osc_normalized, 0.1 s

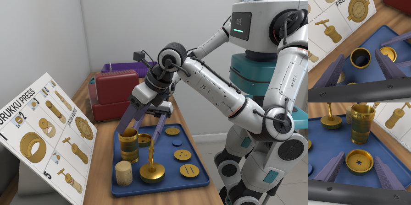R 533 202 24, 37 77 -53, 90 -43 0, 78. L 565 304 143, 50 -27 -82, -47 -88 0, 80. Base. Camera 477 911 461, 1 -92 -38, -100 0 -3

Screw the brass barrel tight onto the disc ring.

[0.000, 0.000, 0.000, 0.000, 0.000, 0.000, -0.21, 0.004, -0.004, -0.001, 0.056, 0.054, -0.042, -0.26, 0.000, 0.000, 0.000]
